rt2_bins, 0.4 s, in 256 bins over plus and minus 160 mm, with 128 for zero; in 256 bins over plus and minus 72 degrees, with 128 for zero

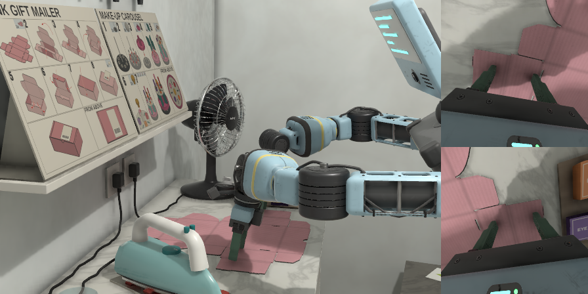R 618 -313 23, 17 0 -99, -4 -100 0, 75. L 629 26 22, 17 -1 -98, -3 -100 0, 75. Base. Camera 388 1389 558, 20 -96 -20, -98 -21 1

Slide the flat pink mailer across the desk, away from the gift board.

0 111 145 119 127 128 129 81 109 145 119 128 127 129 81 128 128 128
